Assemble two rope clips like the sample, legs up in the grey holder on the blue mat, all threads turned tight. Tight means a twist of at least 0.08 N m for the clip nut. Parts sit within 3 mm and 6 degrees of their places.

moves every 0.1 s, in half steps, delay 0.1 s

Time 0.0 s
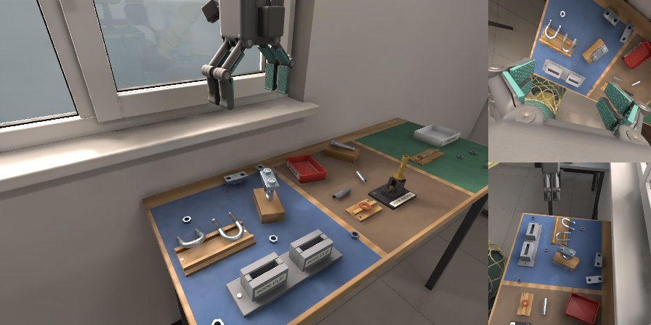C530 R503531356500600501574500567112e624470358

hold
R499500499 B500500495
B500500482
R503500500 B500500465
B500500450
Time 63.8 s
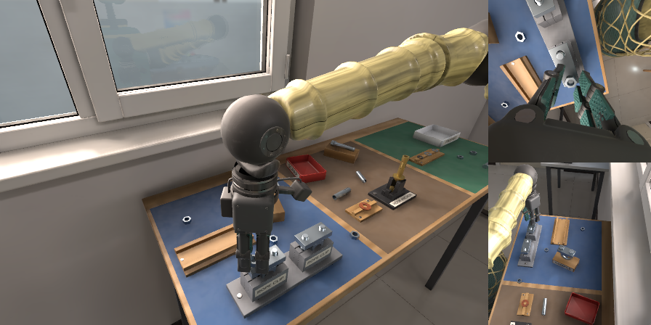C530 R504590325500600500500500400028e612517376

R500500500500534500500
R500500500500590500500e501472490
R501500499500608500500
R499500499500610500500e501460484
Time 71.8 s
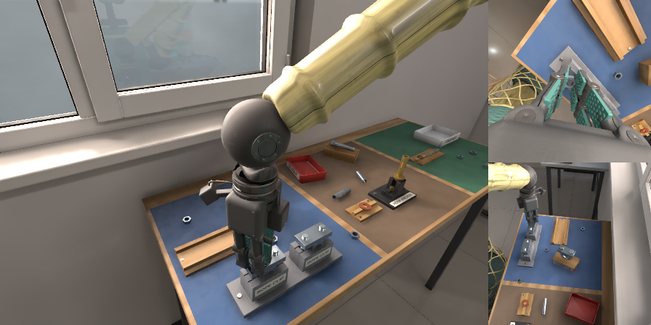C530 R504591324500600500557500582015e605471347

R499500499499620499500e468440422
R500500500501620499500e463442415
R500498500501618499500
R500498500501610499500e460452413
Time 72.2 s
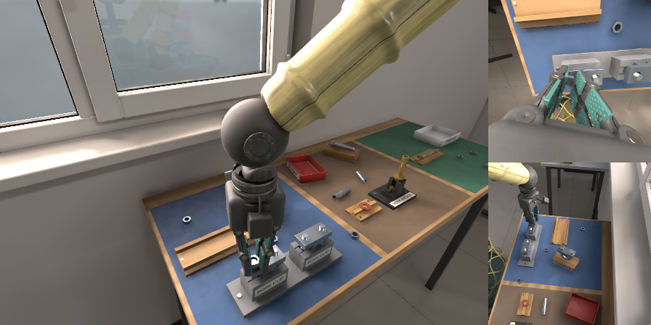C530 R504591324500600500600500508015e598458330

R500498500501570499500
R500498500500526500500
hold
R501500499500500500500
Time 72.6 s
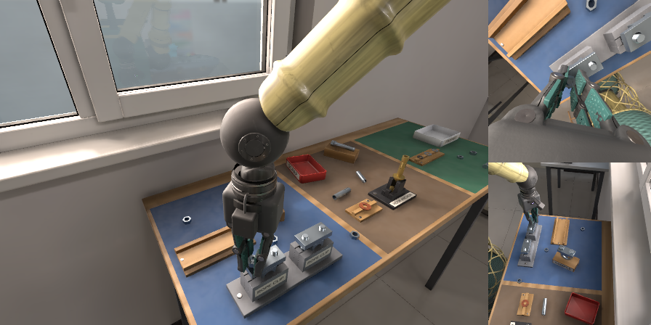C530 R504591324500600500594500466015e592452318

hold
R499498499500492500513
R500498500500450500500e521522546
R501500501500406500500
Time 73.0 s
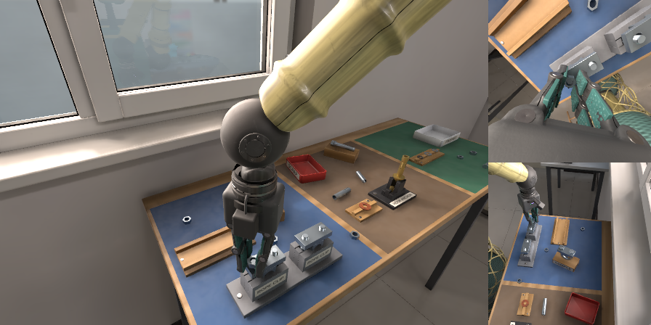C530 R504591324500600500596500472027e592452318

R501502501499386499500e541556594
R500500500497382500500
R499500499499380501500e537564587
R500500500499380501500
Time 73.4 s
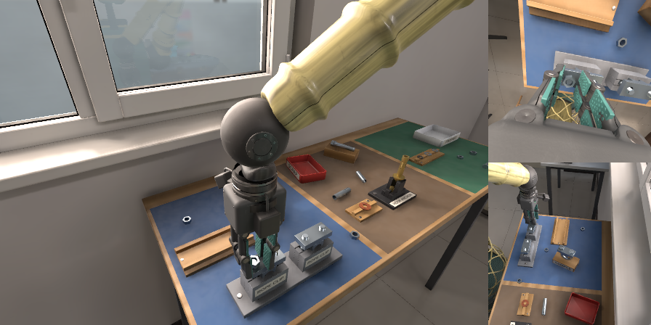C530 R504591324500600500585500553028e600462336

R499502499500380500500e525568574
R499502499500382500500
R500500500499384501500e520566559
R500498500499386501500e518564554
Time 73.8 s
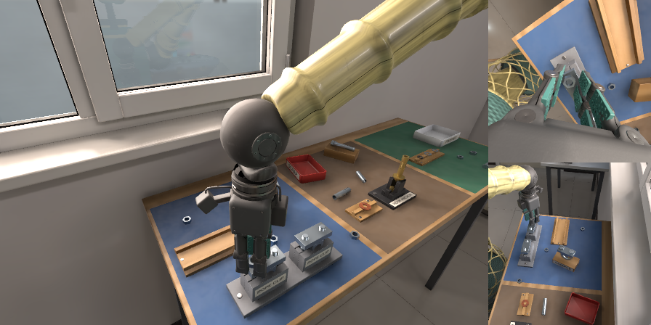C530 R504591324500600500513500599028e606476351

R500500500500386500500e515562549
R500502500500386500500
R500502497499388501500e509556538
R499500499499390501500e507556536
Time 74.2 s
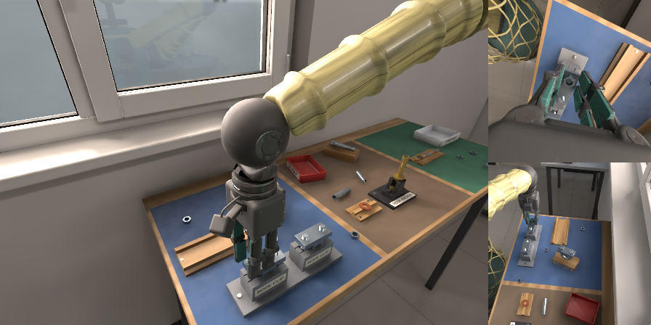C530 R504591325500600500434500575028e609489362

R500500500500392500500e506554532
R500500500500392500500
R500500500500392500500e504548525
R500500500499392501500
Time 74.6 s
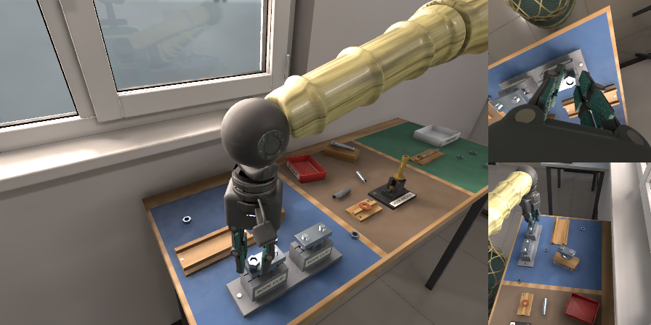C530 R504591324500600500400500504028e611501369

R500502500499392501500e505548524
R499500499500392500500e500548521
R499500499500392500500
R500500500500392500500e498544517
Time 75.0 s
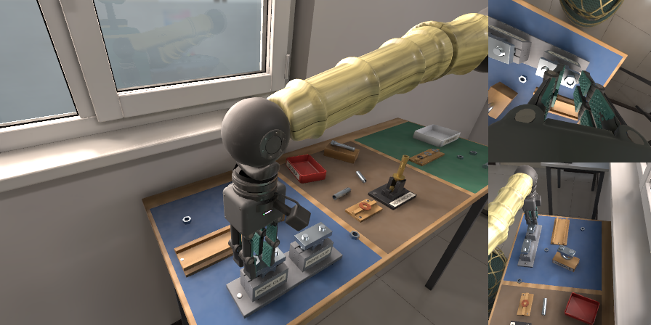C530 R504591325500600500428500431028e612511374

R500500500500392500500
R500500500499392501500e496540513
R499500499499394501500
R500500500500442500481e499522507
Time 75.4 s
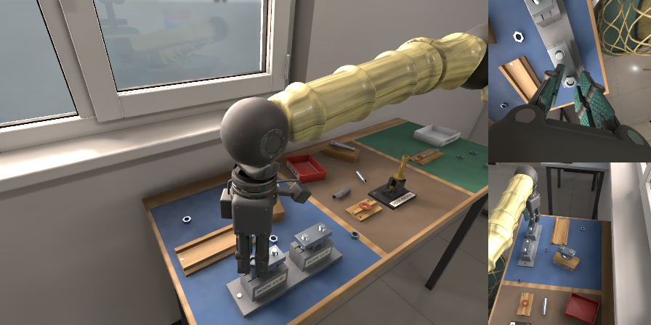C530 R504591325500600500499500400028e611519377

R500500500501524499500
R499500499500584500500e501472490
R500500497500606500500e502466489
R501500499500608500500e501464487
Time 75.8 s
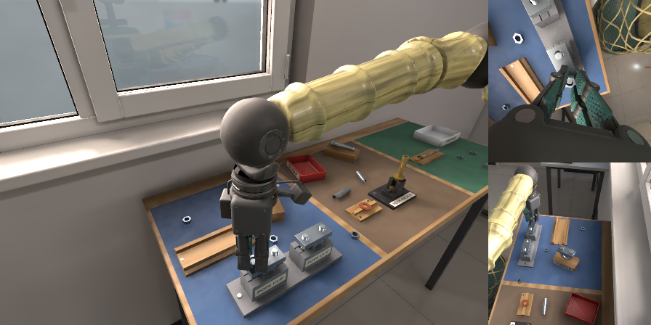C530 R504591325500600500476500403015e611519377

R500500500501608499500
R500500500501610499500e499458483
R500500500500608500500
R500500500500608500500e499458480
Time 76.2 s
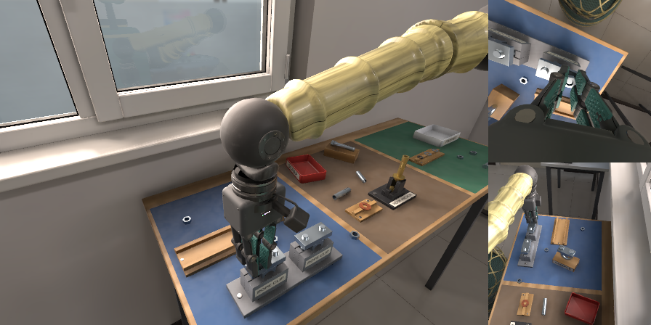C530 R504591325500600500413500450015e611510373

R500500497500608500500e498458479
R500500497501610499500e496456478
R500500500500608500500
R500500500500608500500e496450472
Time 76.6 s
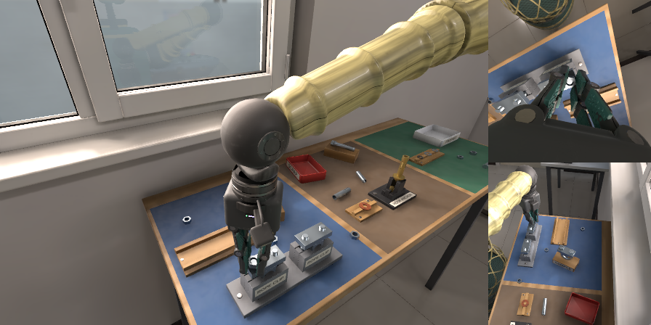C530 R504591324500600500404500528015e611501369

R500500500500610500500
R500500500501610499500e491448465
R501500499501608499500
R501500499499610499500e488446460
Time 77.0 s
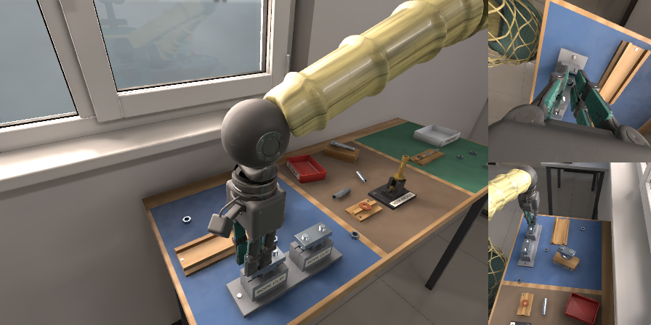C530 R504591324500600501454499589015e609489362

R500500500500612500500e485444457
R500500500501614499500
R500500500501614499500e480440444
R500500500500616500500
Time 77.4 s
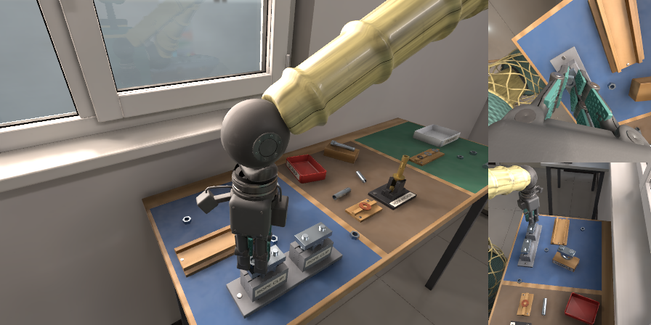C530 R504591324500600500535500594015e606476352

R500500500500618500500e475438432
R500500500501620499500
R500500497501620499500e465440420
R501500499500618500500
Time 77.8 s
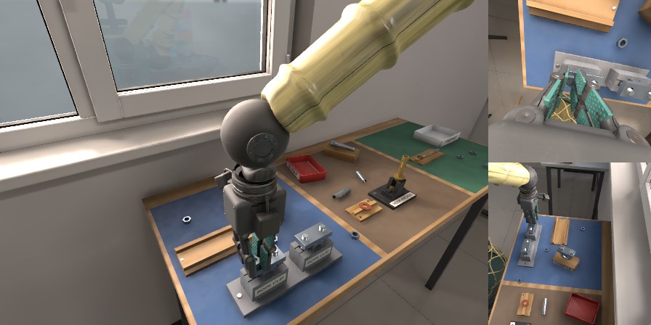C530 R504591324500600500594500533015e600463337

R500500500500616500500e462450414
R500500500500580500500
R500500500501532499500
hold
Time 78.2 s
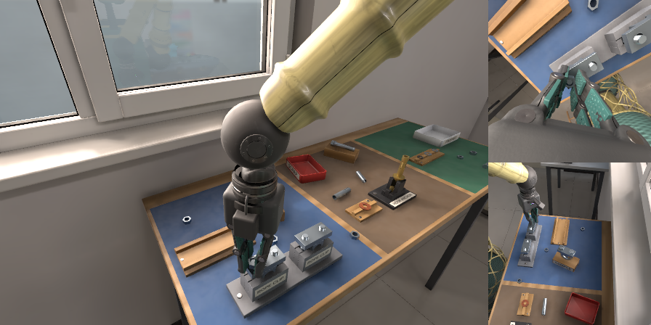C530 R504591324500600500594500466015e593453321

hold
hold
R499500499500452500513
R499500499500402500500e536544579
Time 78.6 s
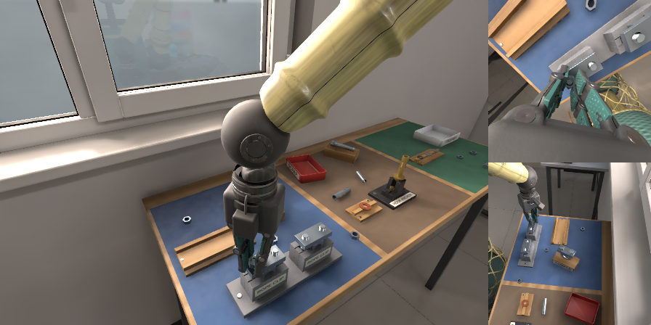C530 R504591324500600500595500469015e593453320

R501500501499382501500
R501500501497382500500e540562590
R499498499500384500500e532564583
R497500500500384500500
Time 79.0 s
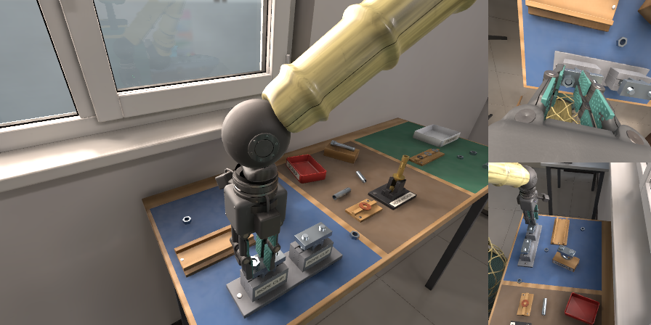C530 R504591324500600500585500552028e601463337

R500502500499384501500e525566571
R500500500499384501500
R500500500500384500500e518564557
R499500499500386500500
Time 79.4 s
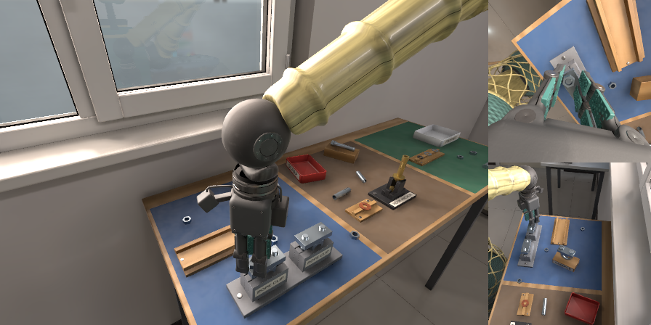C530 R504591325500600500516500599028e607477352

R499502499499388501500e514562547
R500500500499390501500e512560543
R501500499500390500500e509558538
R499500499500388500500
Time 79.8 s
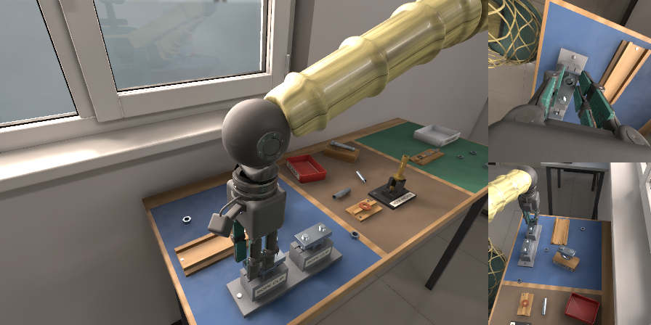C530 R504591325500600500438500578028e610490363

R499500499500390500500e504554531
R500500500500392500500
R500502500499392501500e504550525
R500500500499394501500e505548524
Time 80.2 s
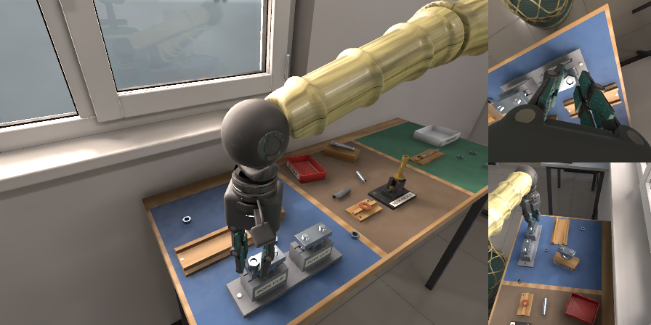C530 R504591325500600500400500508028e611501369

R500500500500394500500e502544521
R500500500500394500500e499542518
R499500499500394500500e499544518
R500500500500394500500
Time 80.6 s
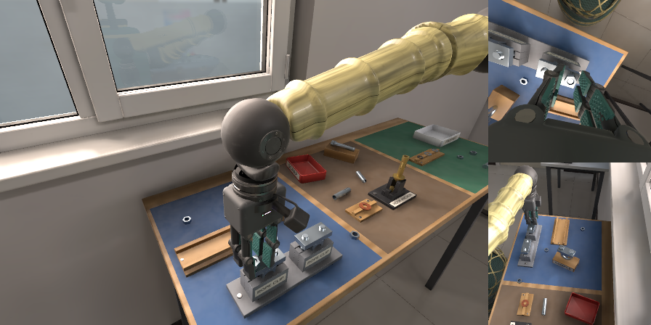C530 R504591325500600500424500435028e611511374

R500502500500392500500e499540516
R499500499499392501500
R500500500500396500500e501540514
R500500500500426500500
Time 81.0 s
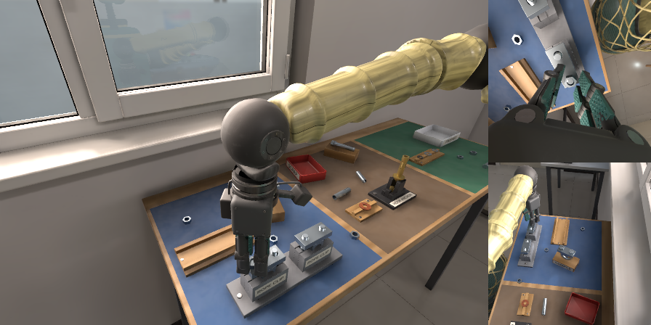C530 R504591325500600500493500400028e611519377

R500500500500466500500
hold
hold
R499500499499504499481
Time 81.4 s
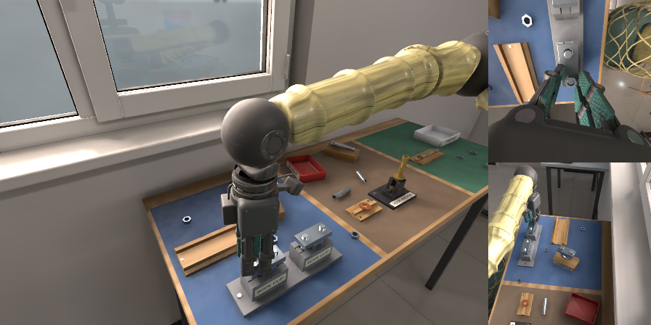C530 R504591325500600500518500402028e611523378

R499500499499512499500
R500500500500546500500e500484494
R500500500503584500500e502472491
R501500499501602499500
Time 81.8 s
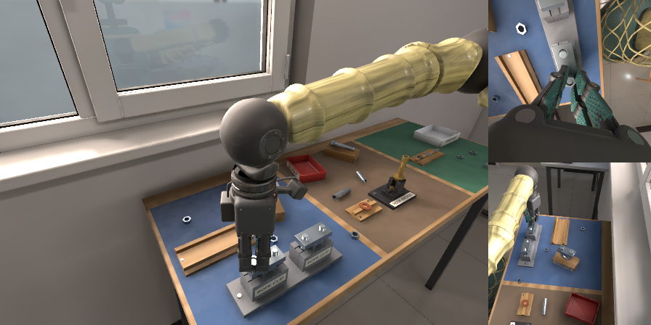C530 R504591325500600500494500400015e611522378

R500500500500604500500e499464486
R500500500500606500504
R501500499500606500500e501462484
R500502497501606499500e498464485
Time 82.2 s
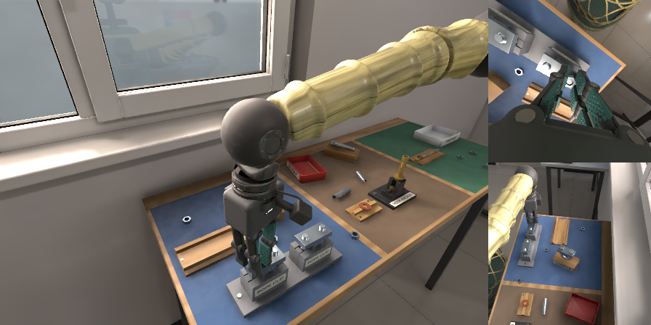C530 R504591325500600500425500433015e611513375

R499502499501606499500
R500500500500604500500e499456480
R500500500500606500500e501460482
R501500499500608500500
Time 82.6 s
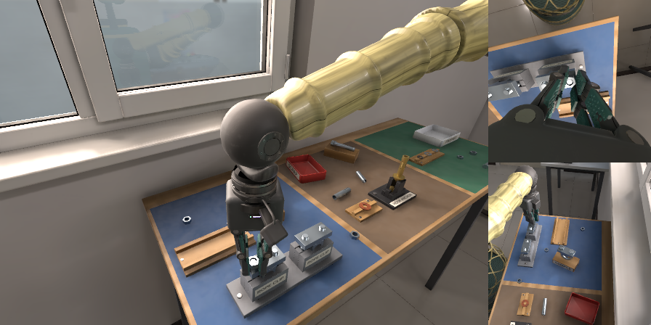C530 R504591324500600500400500505015e611504371

R500500500501608499500e494452473
R501500499501610499500
R500500500500610500500e491450468
R500500500500612500500
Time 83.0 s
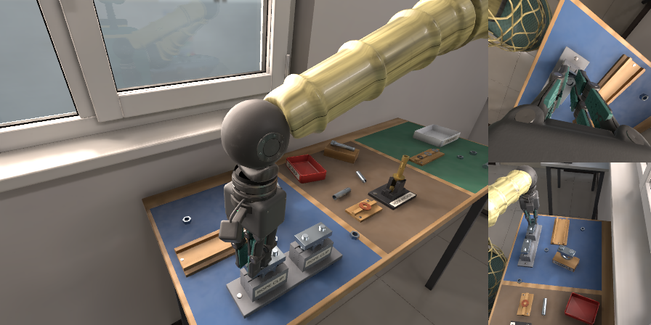C530 R504591324500600500435499576015e610494365

R500500500499610499500e490448461
R501502499499610499500e488448460
R501500499501612499500e485444454
R500500500501612499500
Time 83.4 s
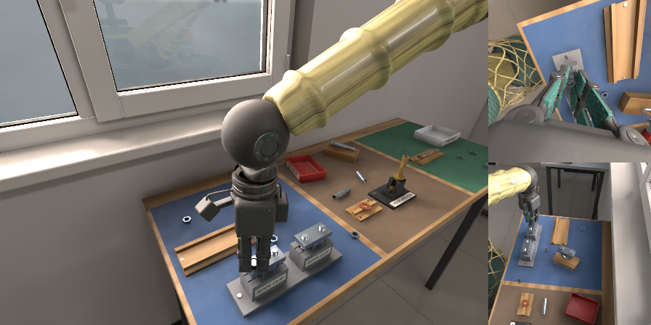C530 R504591324500600500511500599015e608482356

R499500499501610499500e479442443
R500500500500610500500
R500500500500612500500e474440433
R500500500501612499500
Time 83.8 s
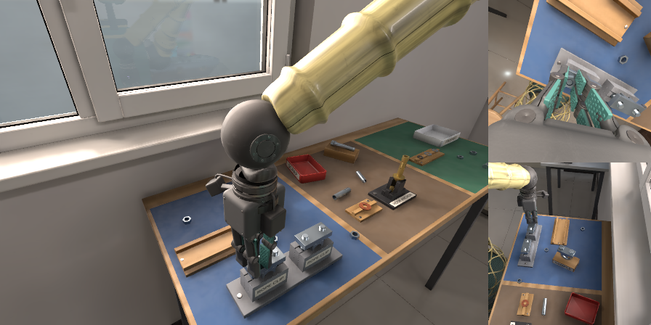C530 R504591324500600500581500559015e603469344

R500500500501610499500e467444424
R500500500501604499500
R500500500500594500500e468460431
R500500500500580500500
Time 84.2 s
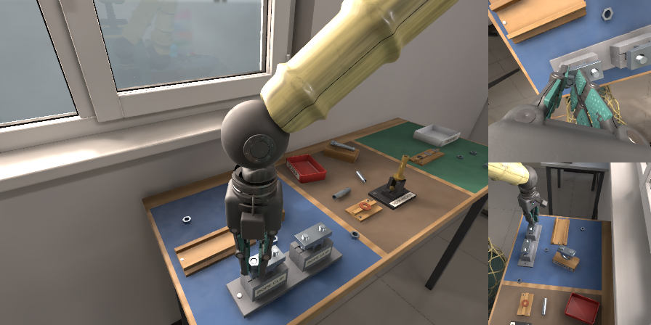C530 R504592324500600500599500485015e596457328

R501500499500566500500
R501500499501550499500e480482460
R500500500501538499500
R500500500499526499504
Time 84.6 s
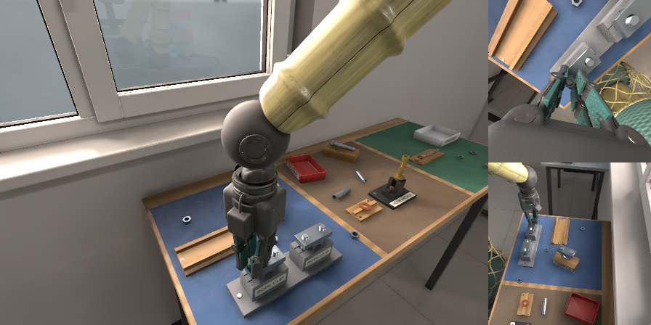C530 R504592324500600500583500444016e591451317

R500500500500498500500
hold
hold
hold
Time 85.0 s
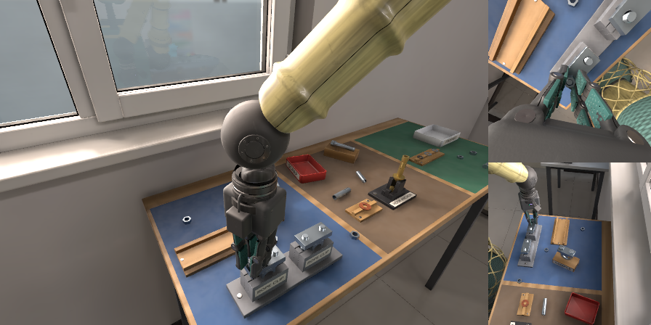C530 R504592324500600500581500442016e590451315

hold
R500500500500508500500
R500500500500516500500
R500500500500520500500
R500500500500520500500
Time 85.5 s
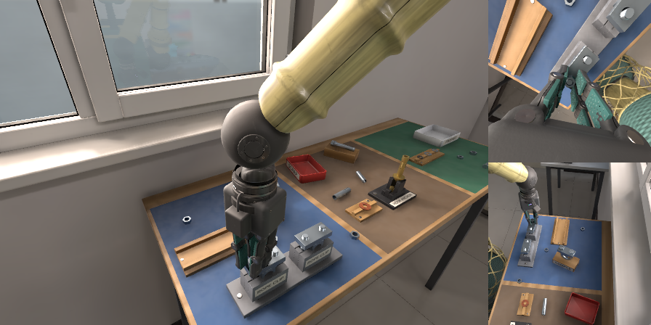C530 R504592324500600500578500437017e590450314

R500500500500516500500e495496490
hold
hold
R500500500500502500510
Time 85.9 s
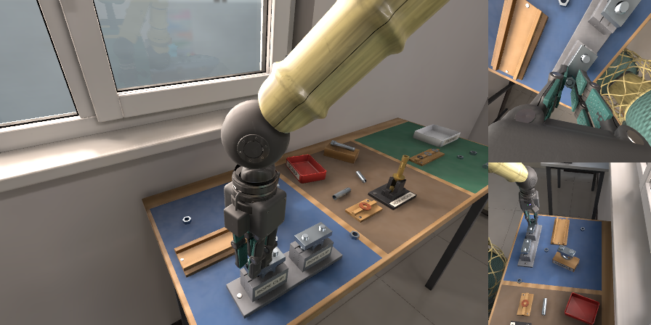C530 R504592324500600500573500432018e589450313

R500500500500502500508
hold
hold
hold
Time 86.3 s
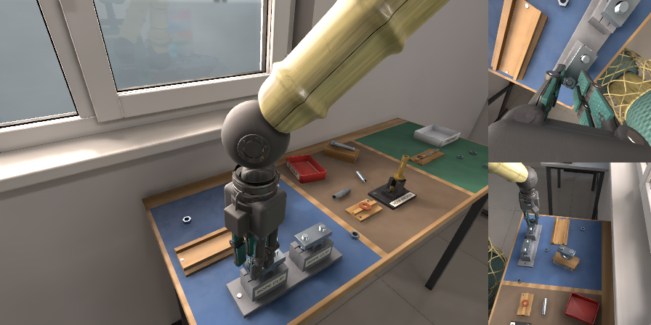C530 R504592324500600500573500431026e589450313

hold
R500498500
R497490503500498500500
R492480509500492500500
R474474528500468500500e515518540
R454476550500440500506e512542576
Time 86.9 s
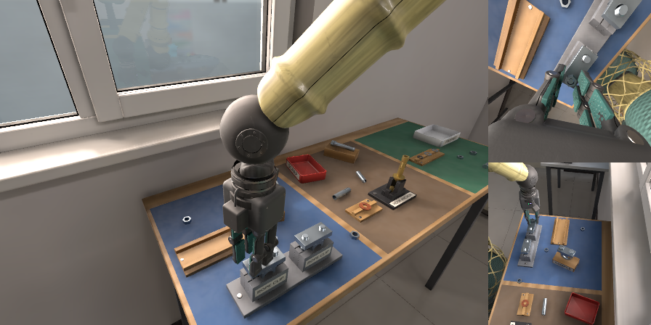C530 R503589325500600500574500433026e590449313

R435494571500412500500e501570609
R425510583500394500500e489592622
R423520584499390501500e480604617
R426524581499392501500e475604602
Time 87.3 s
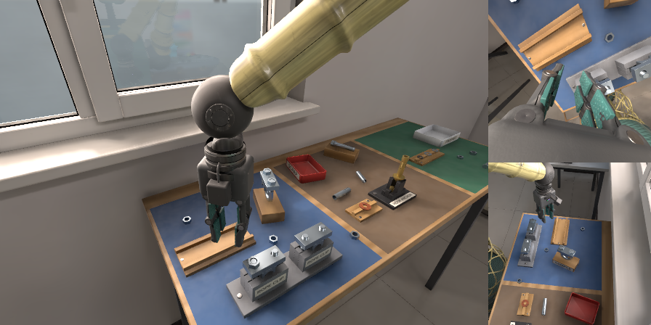C530 R491587339500600500599500487032e591463334

R429526578500394503500e472604588
R429530576500396503500e468602574
R431534573501400501500e463600561
R433538571501404501500e459598552
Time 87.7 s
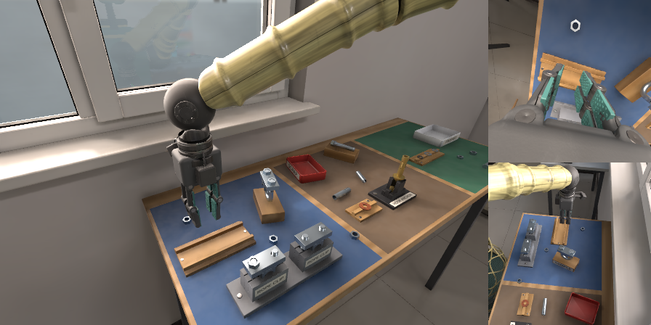C530 R476592356500600499579500561032e585485353

R441538565501416501500e459588539
R456534549500442503500
R472522528500468503500
R485510511
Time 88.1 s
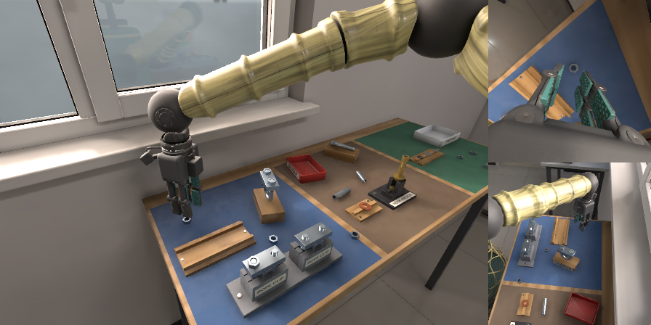C530 R464600370501600499532501595032e577504362

hold
hold
hold
R501506499
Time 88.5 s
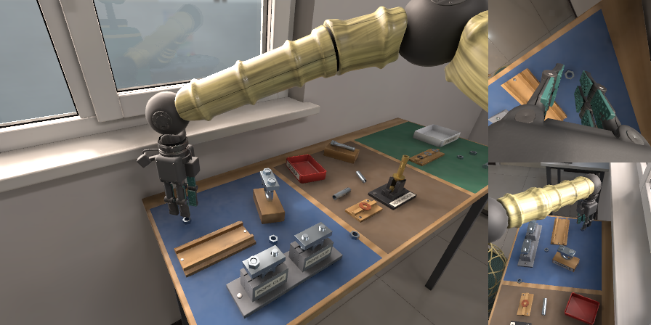C530 R462602372500600499527501596032e576506363

R501514499
R501524499500498500500
R501530499
R501532499e496518507
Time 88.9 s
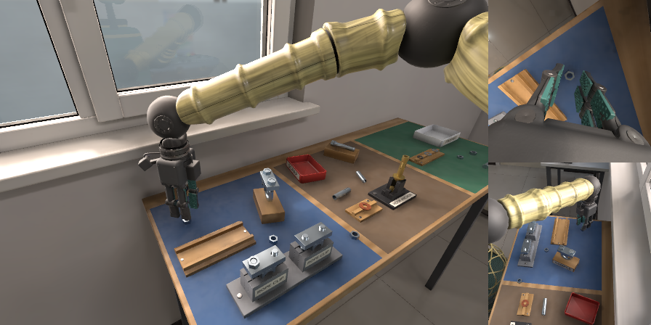C530 R462604372500600499526501596032e575507363

R500530500e499518507
R500522500
R500512500
hold
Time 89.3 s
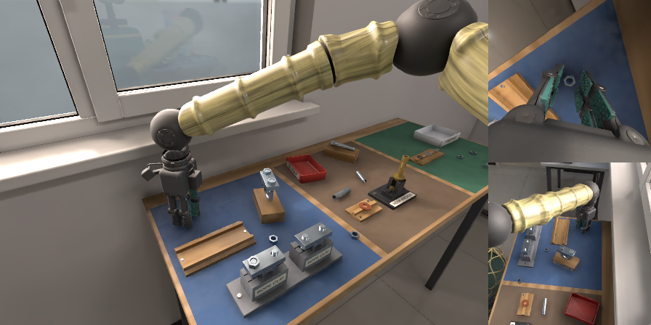C530 R462611372500600499526501597032e575510364

hold
R500500500500500500478
hold
hold
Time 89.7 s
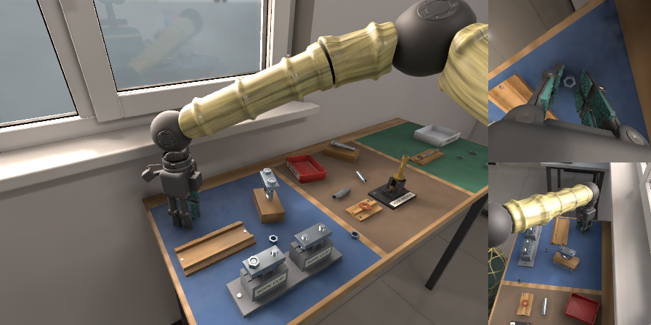C530 R462611372500600499526501597030e574510364

hold
hold
hold
R503492497500496500500
R508480494500488500500
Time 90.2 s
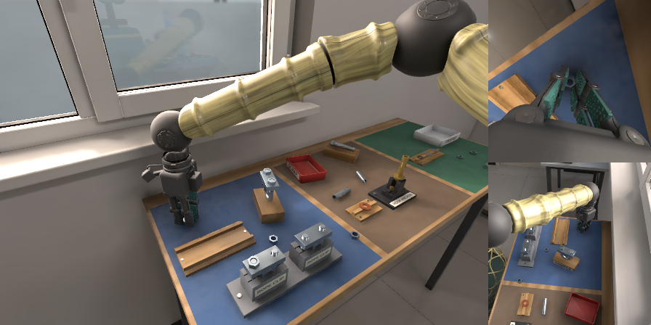C530 R462611372500600499526501597015e574511364

R519466485501466501500
R534458474500442500500e544486511
R548456462500416500500e559492518
R559458456500396500500e569498522
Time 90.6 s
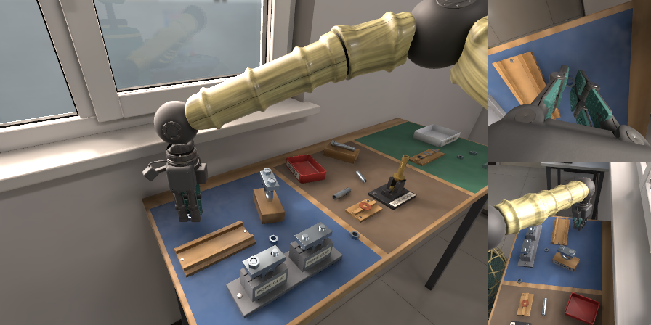C530 R468604368500600500494500600015e580507365

R563462452499386499500e569502522
R566466452499384499500e568506521
R566468452499382499500e568510521
R567470450499382499500e566514519
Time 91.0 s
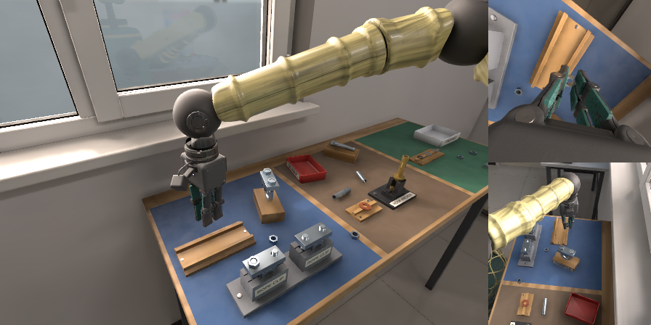C530 R481596357500600501422499562015e595507369

R567472447499382499500e565516518
R567474447499384499500e563518517
R568476449499384499500e557518514
R568478449499382499500e556520513
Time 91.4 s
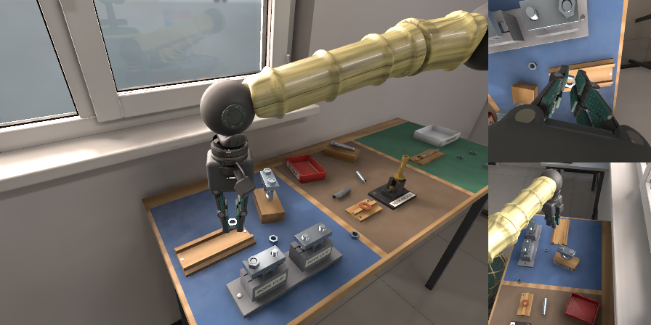C530 R495590346499600501402500480015e609510373

R567480447499382499500e553524513
R567482447497386497500e552526512
R566486452497398497500e547524510
R560492455499418499500e541520508
